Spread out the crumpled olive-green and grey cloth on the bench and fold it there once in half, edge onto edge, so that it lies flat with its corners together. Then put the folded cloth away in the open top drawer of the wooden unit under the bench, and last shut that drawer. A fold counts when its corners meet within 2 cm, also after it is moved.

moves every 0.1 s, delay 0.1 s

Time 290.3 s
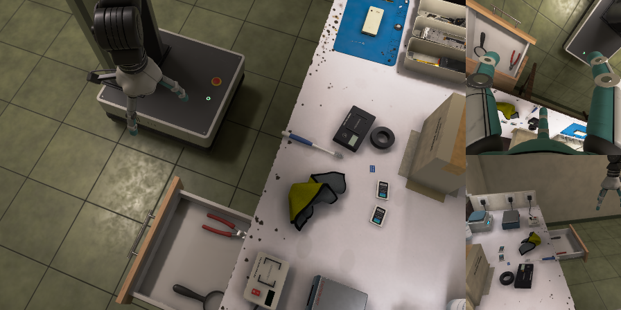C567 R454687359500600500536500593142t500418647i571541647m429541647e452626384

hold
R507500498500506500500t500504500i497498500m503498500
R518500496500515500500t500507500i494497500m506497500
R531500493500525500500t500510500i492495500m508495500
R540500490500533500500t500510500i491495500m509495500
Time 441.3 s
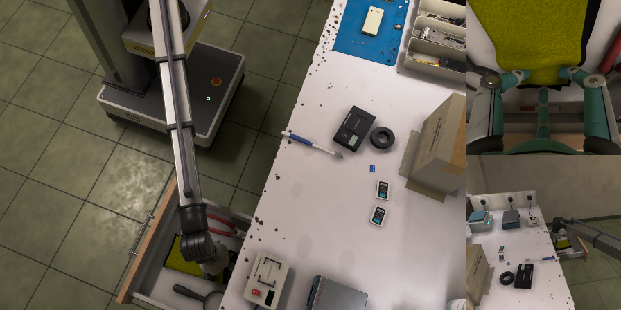C567 R495801278530595489575483564051t500466647i531518647m474515647e473743310

R485482506494505479500t500510497i489493497m511494496
R479478509497510477500t500516495i481489493m520489492
R474476512502515476500t500517494i480488491m521488490
R474481513508521480500t500494502i505503502m490506503
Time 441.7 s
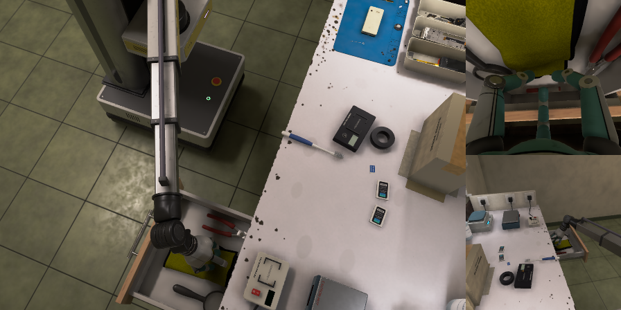C567 R490794280552583481574467558022t500478643i517510642m487508642e459743316

R476487512514525484500
R479493511519526487500i513508506
R479495511521527488500
R479497512522527489500
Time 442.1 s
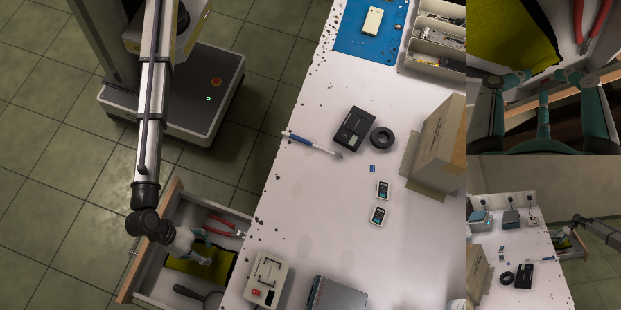C567 R480789285562575477578441522042t500470646i525514646m475514646e444743324

R480497512521526490500
R484497508517520492500i501500500
R490498506512514494500
R494499503507507497500
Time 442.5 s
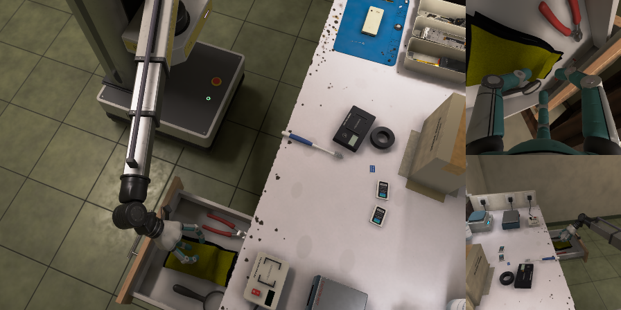C567 R473787289564573476569431478045t500470646i526515646m474515646e435743329

hold
R500500499500500500500
hold
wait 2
R504502498506506499500t500497500i502501500m497501500
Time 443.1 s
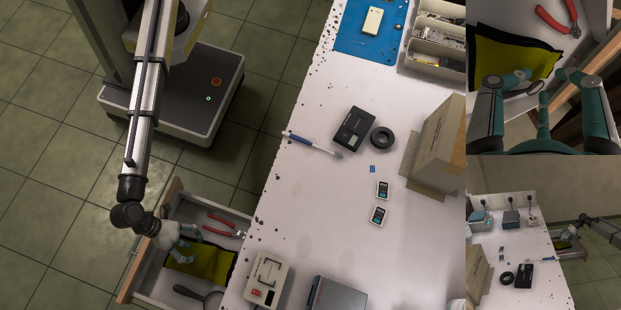C567 R472787289565572476568431475045t500470646i526515646m474515646e434743329

R508504495513513499500t500494500i505503500m494503500
R512506492519521498500t500491500i508505500m492505500
R514507490522525498500t500492500i508505500m493504500
R515508489524528498500
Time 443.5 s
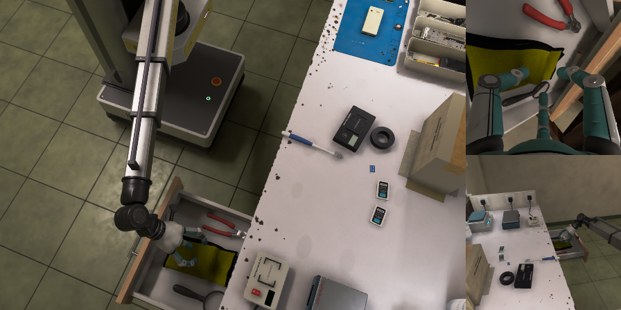C567 R475789287561576477558437449059t500462646i532518647m468519646e440743326

R515508488524529498500
R515507489523530498500
R516506489522529498500
R512505491517524498500
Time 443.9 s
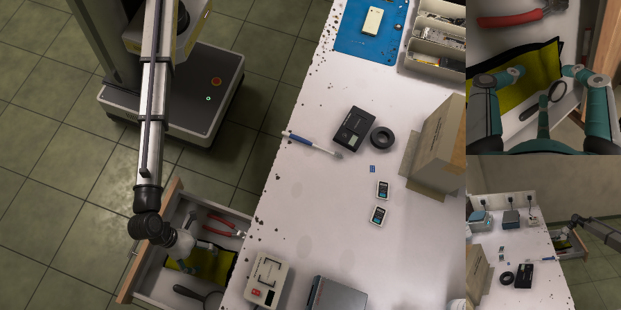C567 R481792283556580479533456417066t500459646i536521647m465520646e447743321

R508504494512517499500
R504502498506509499500
hold
hold
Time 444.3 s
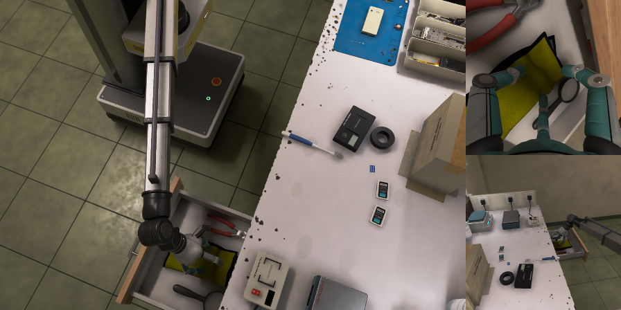C567 R485794281552583481509472404066t500459646i536521647m465520646e452743318

R500500500
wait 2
R505504498502500504500t500501500i499499500m501499500
R509508496503500508500
R512511495504500510500t500508499i490494498m510494498
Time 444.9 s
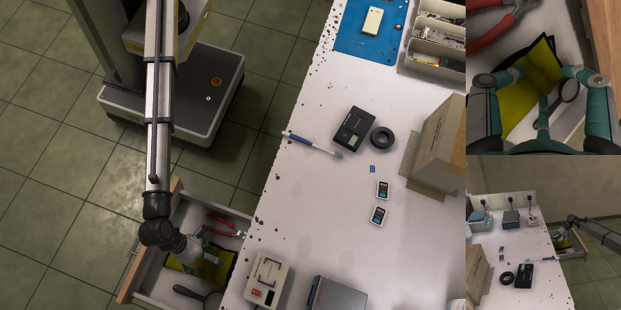C567 R485794281551584481509473404066t500459646i536521647m465520646e453743317

R511510496504500510500t500501500i499499500m501500500
R510510497504500510500t500503500i497498500m503499500
R509508497503500509500t500499501i502501501m497502501
R508505497503500507500
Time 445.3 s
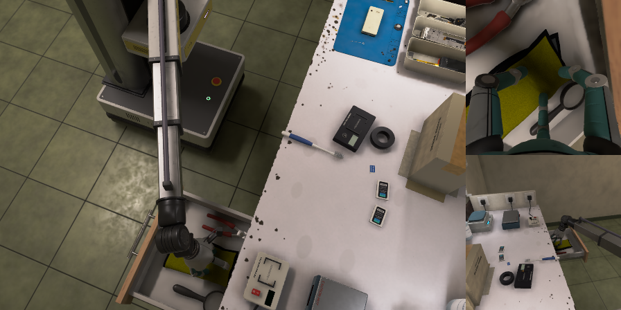C567 R489799279538591486512480403057t500463646i532518646m469518646e463743313

R507503497502500505500t500499500
R507502497501500503500
R506501498
R504501499
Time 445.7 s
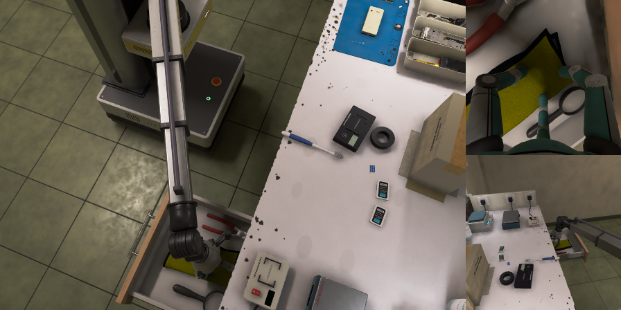C567 R492801278531594489514484402059t500462647i532518647m467519646e470742310

R501500500500500500500
R500500500
hold
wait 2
R499497500498500496500
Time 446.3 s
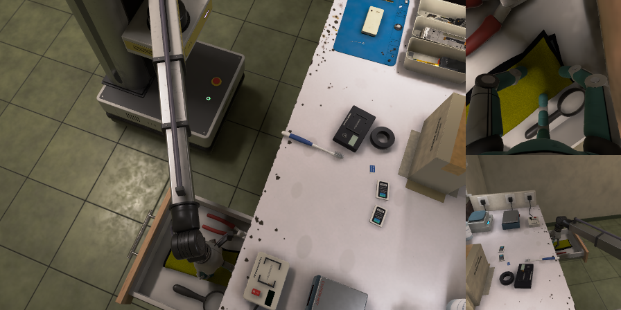C567 R493801278531594489514484402059t500462647i532518647m467519646e471743310

R497494501497500492500
R492489503495500488500
R486486505495500486500
R477486509495500487500
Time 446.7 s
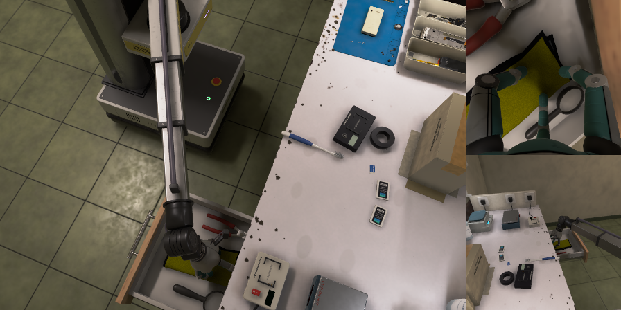C567 R492798278539591485512479403059t500462647i532518647m467519646e465743312

R471489511496500490500
R474493510
R481497508499500498500
R490500504
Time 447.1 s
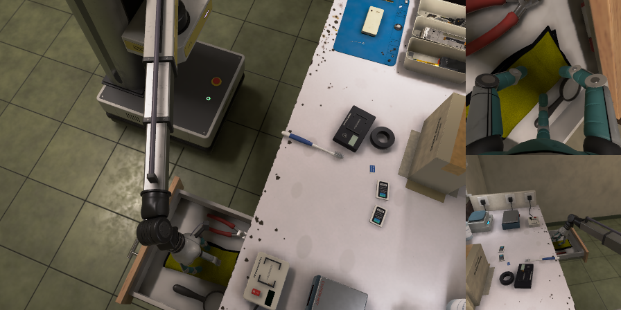C567 R481794282552583480509472404059t500462647i532518647m467519646e448742319

hold
hold
hold
hold
hold
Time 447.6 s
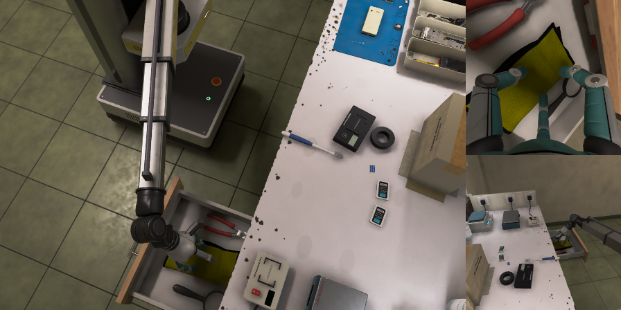C567 R480794283552583480509472404059t500462647i532518647m467519646e447743320

R498503500501500503500
R497507499503500506500
R496510499504500509500
R496512499505500511500
R497512500505500513500
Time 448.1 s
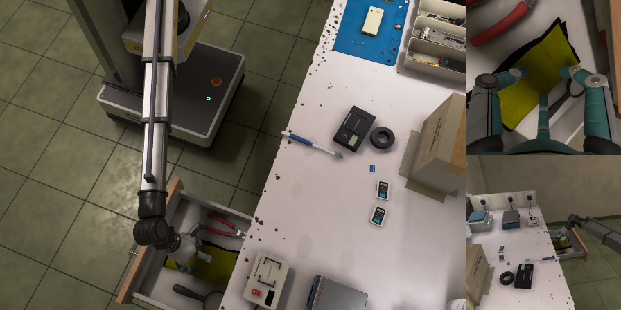C567 R478797282544588484511476403059t500462647i532518647m467519646e451743317

R499511500505500513500
R500508500504500510500
R500505500503500507500
R496502502501500504500
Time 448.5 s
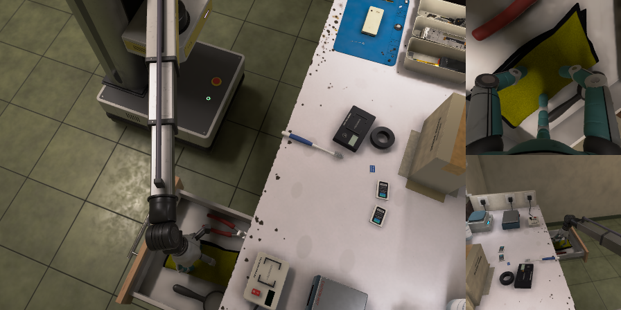C567 R477801282531594489514484402059t500462647i532518647m467519646e457743314

R491501503
R487500505
R485500505
R487500505
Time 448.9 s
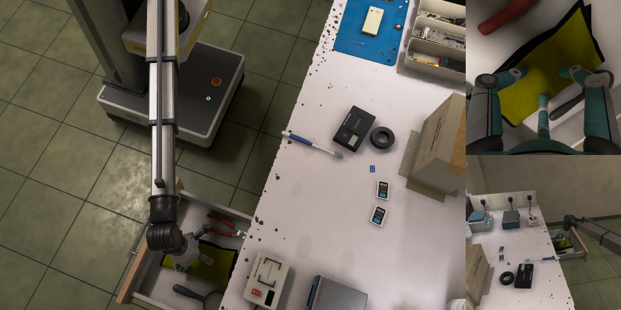C567 R474801283528596490514485402059t500462646i532518647m467519646e456743315

R491500504
R495498502499500497500
R497495501498500493500
R497492501496500490500
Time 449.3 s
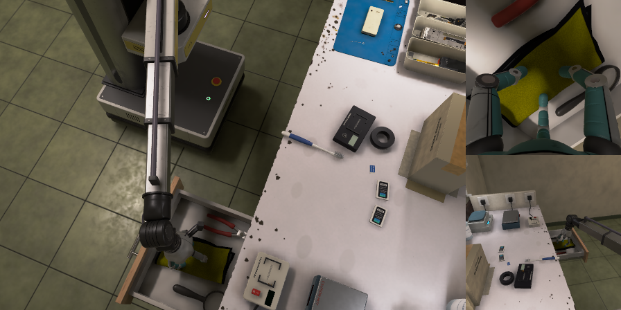C567 R470801285529595489514485402059t500462646i532518647m467519646e452743317

R498490501495500488500
R498490501496500490500
R499492501497500492500t500501500i498499500m501499500
R506491502497500492500t500505500i496498500m504498500
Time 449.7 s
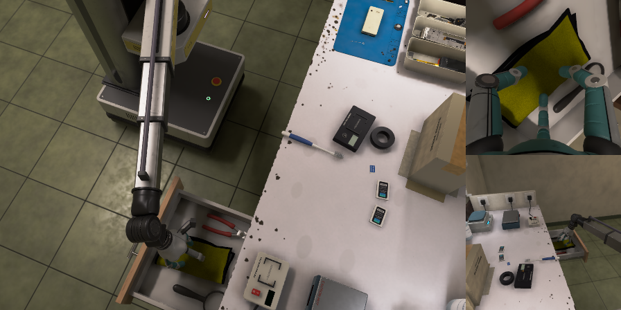C567 R469797285542589484511477403059t500462646i532518647m467519646e444743320

R513490503495500492500i496498500
R521490505490502494500t500505500i496498500m504498500
R527492507486503499500t500505500i496497500m504498500
R531495508484505505500t500504500i496498500m504498500
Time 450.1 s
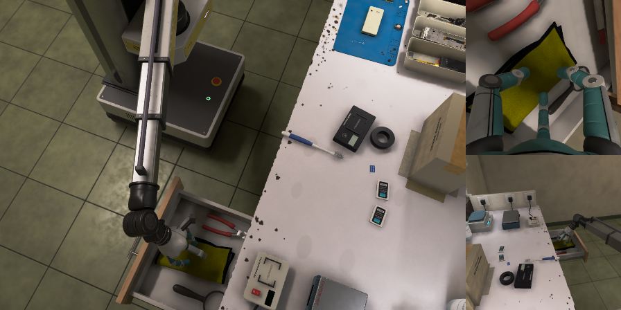C567 R474794286551583477508469405050t500467646i528516647m471517646e443743325

R531498507484506510500t500501500i499499500m500499500
R532498507485507513500t500506498i492495497m507495498
R530498507486507514500t500501500i499500500m500499500
R524498506490505512500t500502500i497499500m503499500
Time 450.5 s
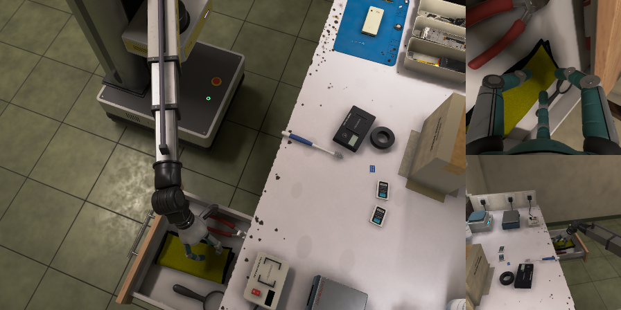C567 R486792289539581456506450414041t500472646i524514646m474515646e460743341

R517498504493503509500t500498501i503502501m499501501
R509498501496502505500
R504499501
hold
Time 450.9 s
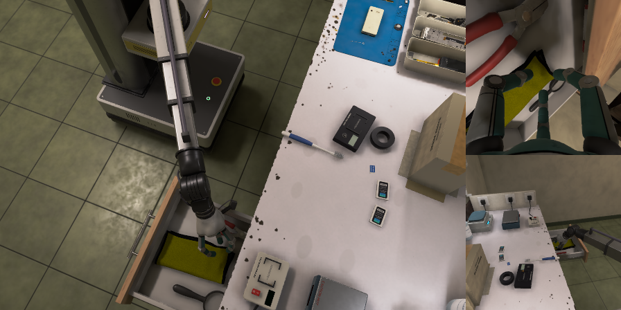C567 R494791290526579445509441419040t500472646i524514646m476514646e473743349

hold
hold
R503508500507500501500t500501500i499499500m501499500
R506516500514499503500t500502499i497498499m503498499
R508520498518499506500t500508497i490494496m510494496
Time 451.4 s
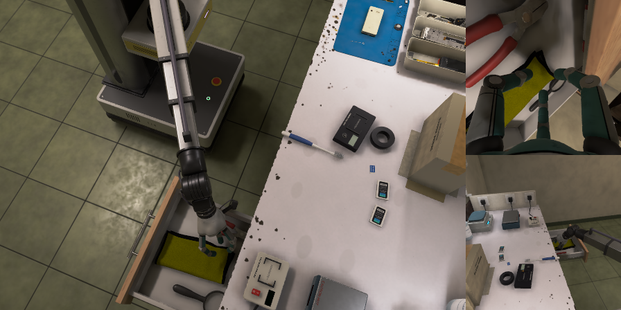C567 R494792290525581447509444418040t500472646i525514646m476514646e474743348

R507518497517500507500t500499500i500500501m500501500
R505513497514500507500t500504499i495497498m505497498
R503508497510500505500t500497502i504502502m496503502
R501504495506500503500
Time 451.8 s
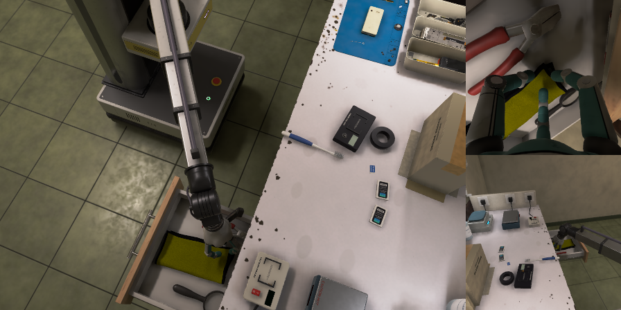C567 R497800290518593467513464407031t500475645i520512645m480512645e480743335

R500502491
R500500489m498501501
R500500488
R501500489
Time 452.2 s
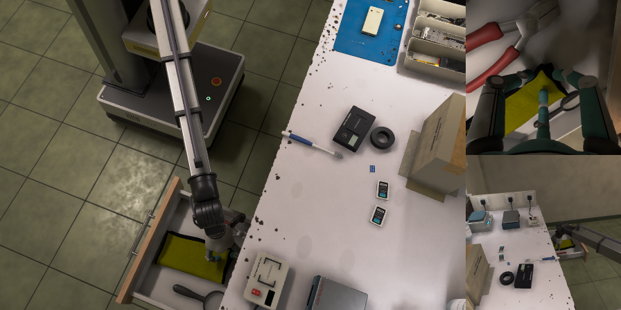C567 R497801287515595472514470406036t500474647i522513646m478513646e482743329

R500500491
R500500495
R500500498
hold
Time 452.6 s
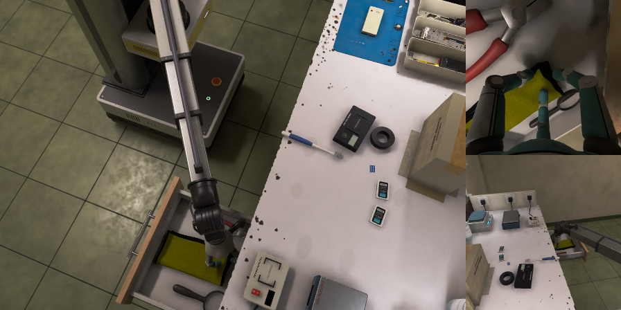C567 R497801283515595472514470406037t500474647i523513646m477513647e482743325

hold
hold
R500496501495500497500
R498491502490500494500
R494486504487499490500
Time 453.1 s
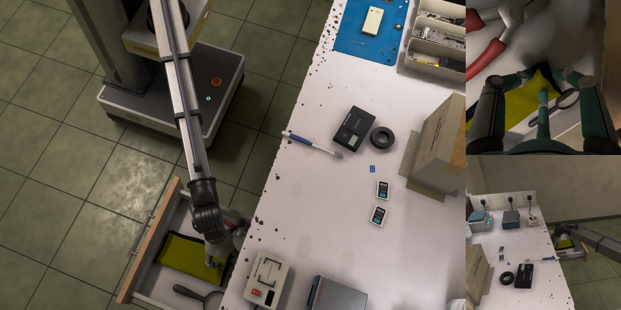C567 R497799284519592466513463408037t500474647i523513646m477513647e480743329

R490484504488498486500
R484485504494497482500
R481488502501496482500
R482493500505496485500
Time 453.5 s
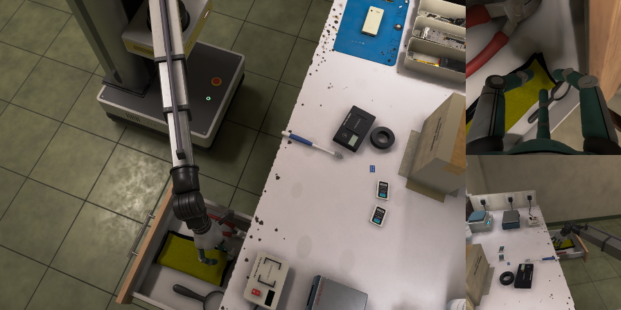C567 R493794285536583458507453412037t500474647i523513646m477513647e470743336

R485496499506496490500
R491499499504497495500
R497500500502499498500
hold
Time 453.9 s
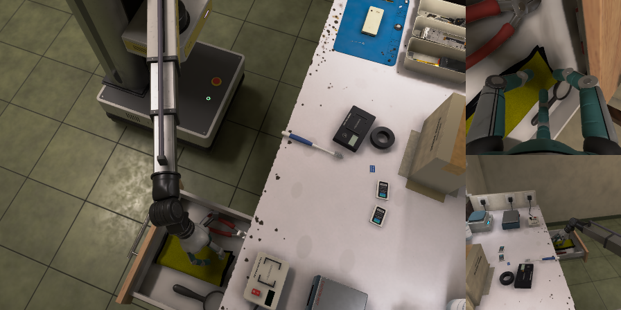C567 R488792285548581466506458409037t500474647i523513646m477513647e457743331

hold
hold
R508503505497502506500
R516507511495503512500
R522511512497504517500
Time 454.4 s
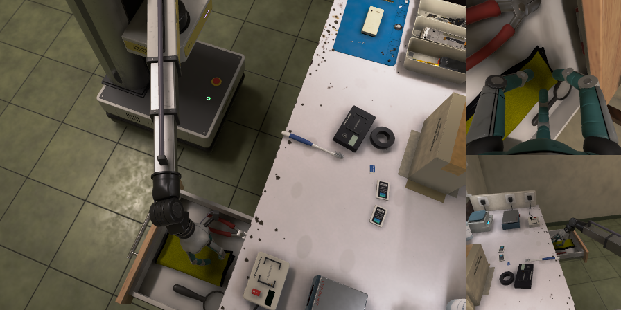C567 R489793285546581465506457410037t500474647i523513646m477513647e459743332

R520513507500504519500
R516514501506503517500
R509513497509502513500
R503509492508501507500
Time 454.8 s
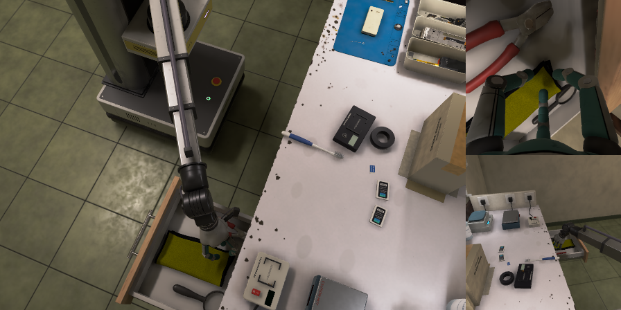C567 R496798289524590463512459409037t500474647i523513646m477513647e477743336

R501504491504500503500
R499501490
R499500489
R499500489
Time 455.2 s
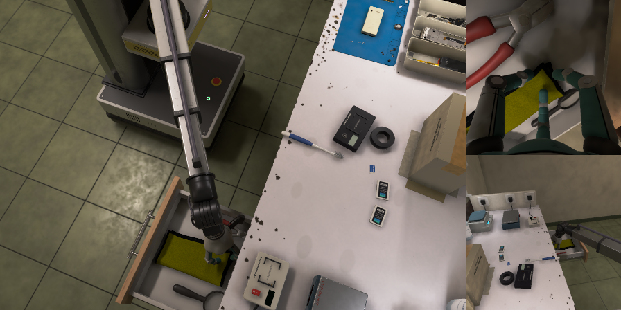C567 R497800285517594469514467407037t500474647i523513646m477513647e481743328

R499500490
R499500494
hold
hold
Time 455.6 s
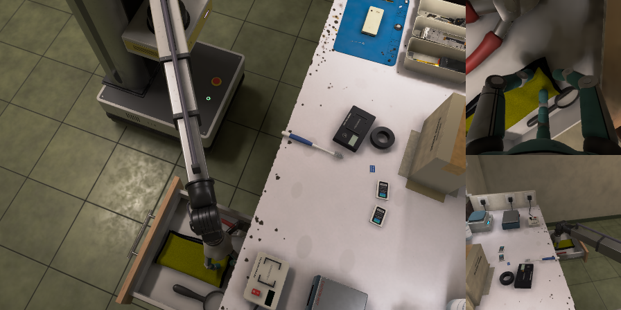C567 R496800281517594469514467407037t500474647i523513646m477513647e481743325

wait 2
R499496501496500497500
R497492502491500494500
R491487505489499489500
R487484505490498485500
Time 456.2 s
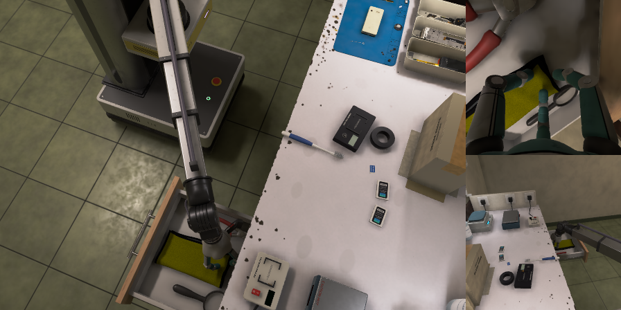C567 R496799282521591464512461409037t500474647i523513646m477513647e478743328

R482483505493494484500
R479484504495490486500
R472481505495486485500
R465476507492482483500t500502500i499500500m501499500
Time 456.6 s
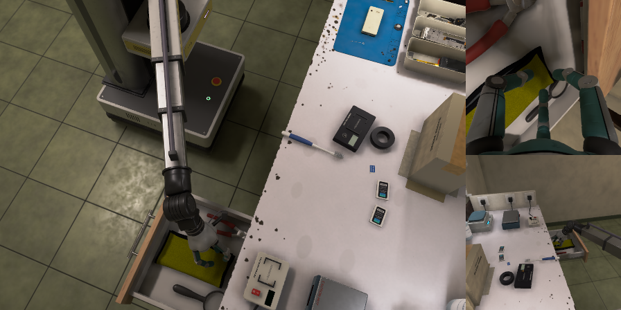C567 R490792283541581457510450414037t500474647i523513646m477513647e462743335

R456473509488477484500t500505500i496498500m504497500
R450471510485474487500t500505500
R448470511482475489500t500505500i496498500m504497500
R447470512479476490500t500504500i496498500m504498500
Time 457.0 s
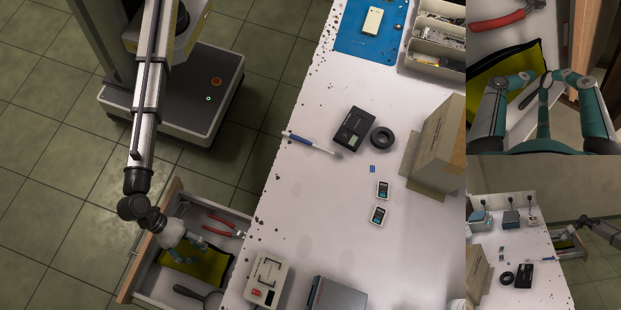C567 R474782287568563464522435427030t500478647i520512647m480511647e434743334

R446478515476479496500t500506498i492495497m508496497
R443486517475483501500t500501500i499500500m501500500
R444493519478487505500t500502499i498498499m503498499
R443499519483489507500t500499501i502501501m498501501
